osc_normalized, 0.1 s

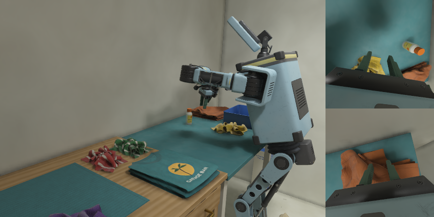R 675 -477 912, 48 -1 -88, 0 -100 1, 37. L 444 5 994, 14 -5 -99, 80 -58 15, 46. Base. Camera -391 1504 1381, 60 -76 -24, -78 -62 2

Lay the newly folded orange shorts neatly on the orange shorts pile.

[0.000, 0.054, -0.062, 0.012, 0.025, 0.000, 0.38, 0.000, 0.000, 0.000, 0.000, 0.000, 0.000, 0.17, 0.000, 0.000, 0.000]
